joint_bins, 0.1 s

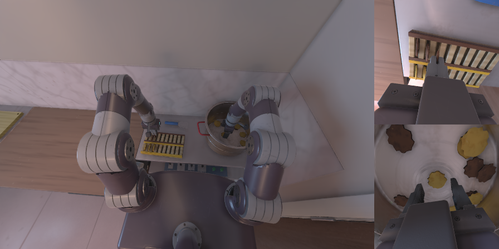R joints 3 44 29 82 0 24 -82, 478 -214 843, 1 0 -100, 98 -20 1, 59. L joints 9 20 46 92 0 22 -10, 408 242 896, 1 0 -100, -2 -100 0, 4. Torso joints 751. Base. Camera 13 6 1614, 55 5 -84, 9 -100 0

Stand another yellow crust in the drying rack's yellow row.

128 132 129 126 128 126 128 160 129 133 130 125 128 124 127 1 128 128 128 128
